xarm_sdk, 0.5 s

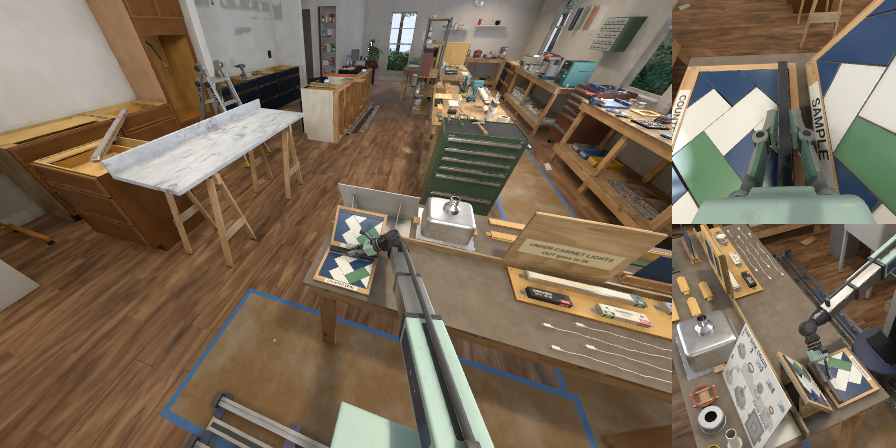R 764 347 853, 1 80 -60, 100 -1 0, 16. Base. Camera 35 196 1685, 71 23 -66, 31 -95 0
arm.set_servo_cartesian([764.0, 347.4, 853.3, 179.6, -53.0, 89.8])
arm.set_gripper_position(139)
base.move(0.0, 0.0, 0.0)

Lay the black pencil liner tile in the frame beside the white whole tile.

arm.set_servo_cartesian([764.3, 347.4, 838.9, 179.0, -53.1, 89.8])
arm.set_gripper_position(0)
base.move(0.0, -0.1, 0.0)
